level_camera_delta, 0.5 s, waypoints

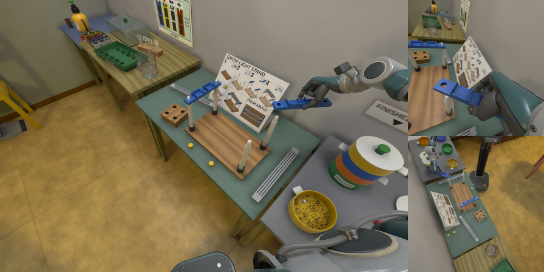R 366 432 493, -35 94 -3, -8 0 100, 18, tips 15 24 124, 14 68 125, 7 45 62, -10 43 56, -22 42 51. Base. Head -15 52. Camera 738, 0 79 61, 100 0 0

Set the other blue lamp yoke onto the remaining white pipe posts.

R406478455499457501485t501515496i503485496m500500500r500500500l500500500 B500500500
